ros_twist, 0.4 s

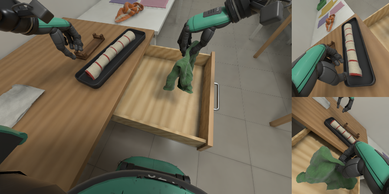R 492 -47 1007, 1 12 -99, 12 99 12, 0, tips 15 41 123, 17 55 126, 3 53 124, -13 47 122, -27 49 109. L 436 332 1010, 8 0 -100, -100 0 -8, 26, tips 15 -26 124, 21 -68 125, 4 -67 125, -13 -68 122, -28 -70 109. Base. Head 11 49. Camera 139 16 1259, 53 13 -84, 20 -98 -3

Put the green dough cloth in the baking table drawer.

right_twist: {linear: {x: 0.076, y: 0.060, z: -0.068}, angular: {x: 0.13, y: -0.04, z: 0.01}}
right_gripper: {position: 0.000}
right_thumb: {thumb_x: 0.000, thumb_y: 0.000, thumb_z: 0.000}
right_index: {index_x: 0.000, index_y: 0.000, index_z: 0.000}
right_middle: {middle_x: 0.000, middle_y: 0.000, middle_z: 0.000}
right_ring: {ring_x: 0.000, ring_y: 0.000, ring_z: 0.000}
right_little: {little_x: 0.000, little_y: 0.000, little_z: 0.000}
left_twist: {linear: {x: 0.000, y: 0.000, z: 0.000}, angular: {x: 0.00, y: 0.00, z: 0.00}}
left_gripper: {position: 0.026}
left_thumb: {thumb_x: 0.000, thumb_y: 0.000, thumb_z: 0.000}
left_index: {index_x: 0.000, index_y: 0.000, index_z: 0.000}
left_middle: {middle_x: 0.000, middle_y: 0.000, middle_z: 0.000}
left_ring: {ring_x: 0.000, ring_y: 0.000, ring_z: 0.000}
left_little: {little_x: 0.000, little_y: 0.000, little_z: 0.000}
cmd_vel: {linear: {x: 0.000, y: 0.000}, angular: {z: 0.000}}
head: {pan: 0.00, tilt: 0.00}
